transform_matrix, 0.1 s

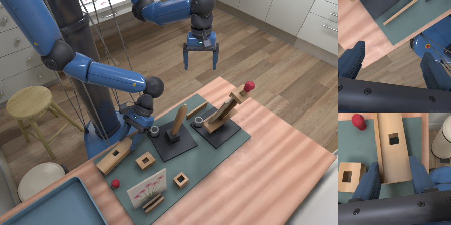R 379 -208 857, -3 -69 -73, -100 5 -1, 49. L 455 142 1020, 11 -3 -99, -86 -50 -8, 94. Base. Camera 742 -450 1542, -37 51 -78, 81 59 0
right matrix: -0.042 -0.999 -0.031 0.379 -0.725 0.052 -0.687 -0.208 0.688 -0.006 -0.726 0.857; gripper: 0.049
left matrix: 0.497 -0.861 0.110 0.455 -0.864 -0.503 -0.034 0.142 0.084 -0.078 -0.993 1.020; gripper: 0.094
base: 0.000 0.000 0.000

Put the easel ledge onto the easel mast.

right matrix: -0.147 -0.989 -0.034 0.381 -0.743 0.133 -0.656 -0.207 0.653 -0.071 -0.754 0.891; gripper: 0.040
left matrix: 0.497 -0.861 0.111 0.455 -0.864 -0.503 -0.033 0.142 0.085 -0.079 -0.993 1.020
